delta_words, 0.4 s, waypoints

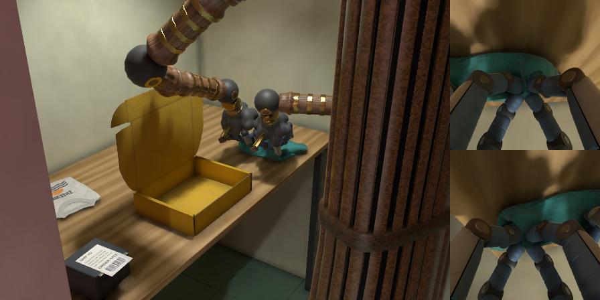R 176 767 1635, 17 80 58, -17 -55 82, 10, tips 0 -14 174, 14 -1 175, 0 15 175, -10 -1 172. L 77 767 1702, 28 82 50, -93 36 -7, 10, tips 0 15 175, 13 0 173, 1 -14 174, -12 0 173. Base. Camera 829, 0 43 90, 100 1 0

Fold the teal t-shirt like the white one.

R left 3 down 3 near 5 tipaway 0 close 10t500516490i473500482m500475482r521502485 L left 3 down 3 near 4 tipaway 0 close 10t500483489i476501483m499525483r524500483 B500500500
